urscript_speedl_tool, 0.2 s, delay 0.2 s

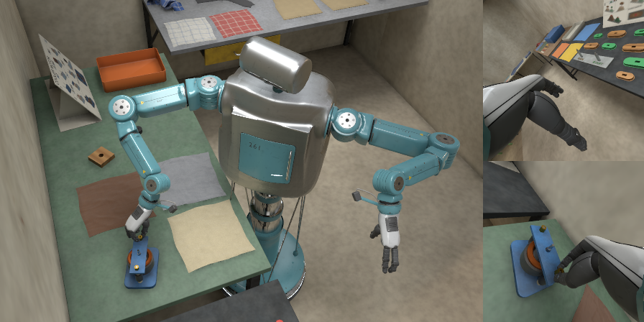R -309 1394 919, 0 100 -1, -76 0 -65, 2, tips 13 35 125, 16 58 126, 6 45 69. L 448 1179 742, 0 100 0, -16 0 99, 96, tips 15 12 123, 21 -106 124, 4 -106 125. Base. Camera 1512, 2 73 68, 100 -3 0

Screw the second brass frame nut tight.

speedl(in_tool([0.000, 0.000, 0.000, 0.00, 0.00, 0.00]), a=5) # right
rq_move(233) # right
set_thumb([-0.005, -0.018, 0.001]) # right
set_index([-0.002, 0.012, 0.002]) # right
set_middle([0.000, 0.000, 0.000]) # right
speedl(in_tool([0.000, 0.000, 0.000, 0.00, 0.00, 0.00]), a=5) # left
rq_move(0) # left
set_thumb([0.000, 0.000, 0.000]) # left
set_index([0.000, 0.000, 0.000]) # left
set_middle([0.000, 0.000, 0.000]) # left
set_base([0.000, 0.000, 0.00])
